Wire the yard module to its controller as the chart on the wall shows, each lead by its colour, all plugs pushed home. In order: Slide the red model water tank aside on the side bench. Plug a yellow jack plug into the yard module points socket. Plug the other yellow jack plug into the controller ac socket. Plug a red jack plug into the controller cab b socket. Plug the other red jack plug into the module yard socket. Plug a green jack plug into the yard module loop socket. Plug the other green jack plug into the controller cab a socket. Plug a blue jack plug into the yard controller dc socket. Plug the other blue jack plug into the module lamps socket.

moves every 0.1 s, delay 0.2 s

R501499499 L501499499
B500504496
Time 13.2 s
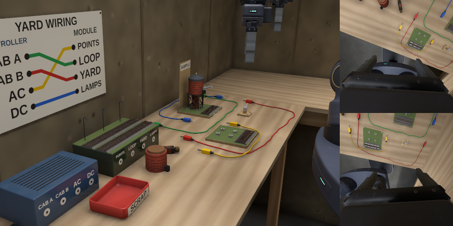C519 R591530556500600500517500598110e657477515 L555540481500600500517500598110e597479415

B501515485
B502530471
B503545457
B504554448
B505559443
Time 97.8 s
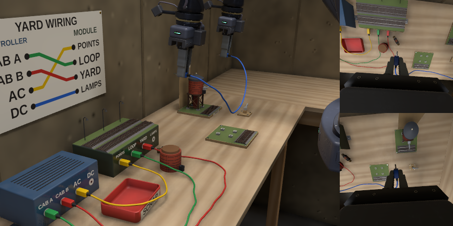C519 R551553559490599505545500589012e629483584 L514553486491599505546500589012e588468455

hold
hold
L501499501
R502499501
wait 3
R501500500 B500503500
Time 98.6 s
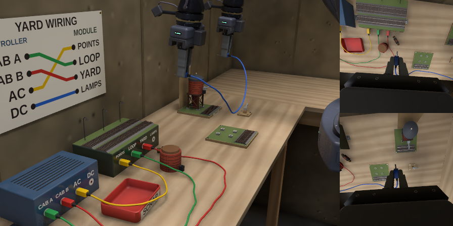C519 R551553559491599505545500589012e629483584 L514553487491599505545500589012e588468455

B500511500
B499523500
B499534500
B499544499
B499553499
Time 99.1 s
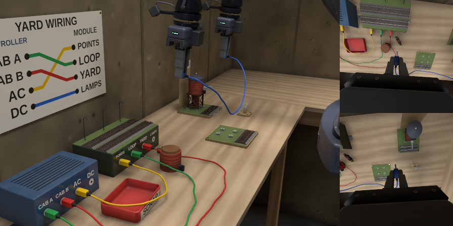C519 R549553554491599504545501589012e627483580 L511553482491599504545500589012e586468451

B498561499
B498564500
B498566500
B498567499
B498563499
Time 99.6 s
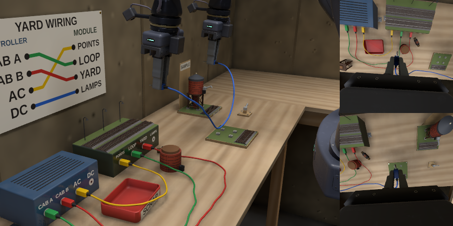C519 R535553526491599504545500589012e615483554 L498553454491599505546500589012e573468426

B499558500
B499552500
B499543499
B499533499
B499522500
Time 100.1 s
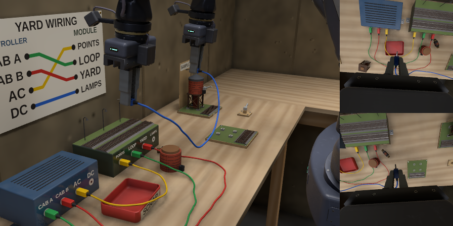C519 R521553498491599505546500589012e601483525 L484553426491599505546500589012e559468396

B500509500
hold
hold
hold
hold
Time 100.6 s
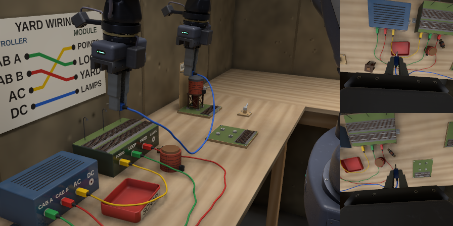C519 R518553492491599505546500589012e597483516 L481553420491599505546500589012e554468388

hold
hold
hold
hold
R499506499 L501506502
R497514497 L500514505
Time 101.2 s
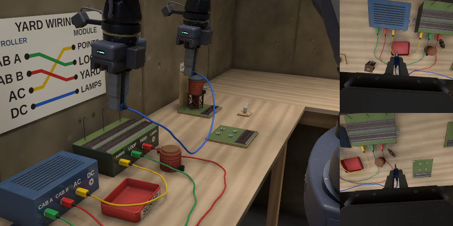C519 R518553492491599505546500589012e596483516 L481553419491599505546500589012e554468388

R492528495 L499527509
R488538494 L498538512
R486544496 L496545514
R485545498 L493545513
R485545501e476526502 L490545512
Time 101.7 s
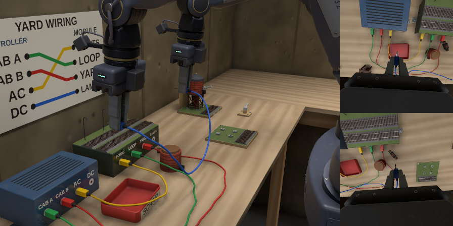C519 R514567490491599505546500589012e590487516 L479567424491599505546500589012e550471392

R485542504e478527503 L488542511
R485540507e479527502 L486540510
R485539507e480527501 L486539508
R488536506 L489536506
R493531504 L493531504
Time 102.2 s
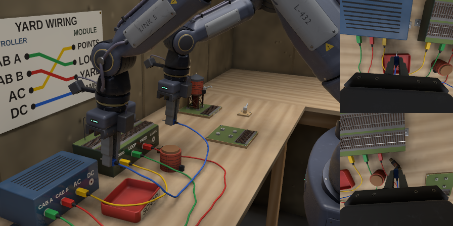C519 R505590491491600505546500589012e578500516 L473590430491600505546500589012e537481403

R497524502 L497523502
R500516501 L499515500
R501508500 L501507500
hold
hold
